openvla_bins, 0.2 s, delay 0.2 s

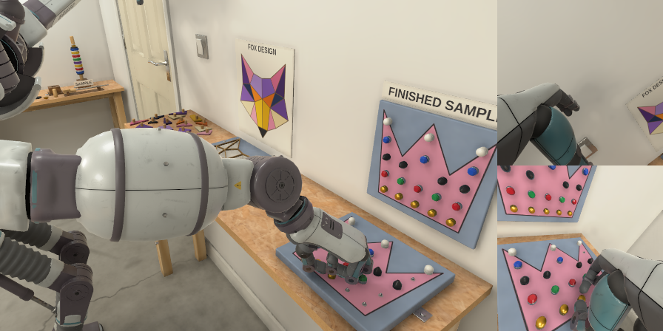R 154 203 648, 5 79 61, 96 14 -25, 5, tips 25 40 133, 27 77 136, 8 55 82. L -284 -560 1114, 33 73 59, -82 53 -20, 119, tips 22 14 152, 30 -130 154, 6 -130 154. Base. Camera 1346, -3 -89 -46

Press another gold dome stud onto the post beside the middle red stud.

128 125 125 123 128 128 0 129 130 128 129 127 128 128 128 128 128 128 128 128 128 128 255 128 128 128 128 128 128 128 128 128 128 128 128
